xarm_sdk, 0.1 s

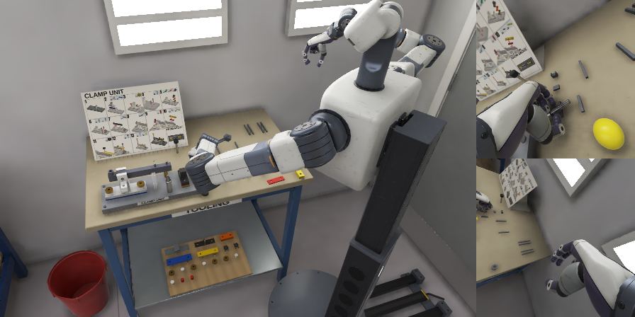R 449 -401 386, 0 -1 -100, 99 17 0, 36, tips 15 21 124, 24 72 125, 6 72 125, -10 40 66, -22 39 59. L 639 86 1, -2 -8 -100, -96 27 0, 9, tips 18 -30 105, 18 -65 108, 6 -43 74, -10 -40 66, -21 -39 59. Base. Camera -261 879 1015, 51 -58 -63, -74 -67 2
right.set_servo_cartesian([448.7, -400.7, 386.0, 179.9, 0.4, 99.9])
right.set_gripper_position(315)
right.move_thumb(14.7, 21.5, 124.4)
right.move_index(23.8, 72.1, 125.2)
right.move_middle(6.5, 72.1, 125.4)
right.move_ring(-9.9, 40.4, 65.8)
right.move_little(-21.6, 38.9, 59.3)
left.set_servo_cartesian([639.3, 86.3, 1.3, -180.0, -4.7, -105.6])
left.set_gripper_position(83)
left.move_thumb(17.8, -29.9, 105.4)
left.move_index(17.6, -65.2, 107.9)
left.move_middle(6.2, -43.4, 74.3)
left.move_ring(-9.8, -40.1, 65.8)
left.move_little(-21.4, -39.4, 59.3)
base.move(0.0, 0.0, 0.0)

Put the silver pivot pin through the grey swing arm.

right.set_servo_cartesian([449.5, -400.8, 385.6, 179.9, 0.4, 99.9])
right.set_gripper_position(317)
right.move_thumb(14.8, 20.7, 124.4)
right.move_middle(6.5, 72.0, 125.4)
right.move_little(-21.3, 38.8, 59.3)
left.set_servo_cartesian([639.3, 86.3, -1.7, -180.0, -4.6, -105.7])
left.set_gripper_position(53)
left.move_thumb(17.8, -33.8, 106.2)
left.move_index(18.6, -60.2, 107.9)
left.move_middle(6.1, -43.6, 74.0)
left.move_ring(-10.0, -40.4, 65.8)
left.move_little(-20.8, -39.4, 59.2)
base.move(0.0, 0.1, 0.0)
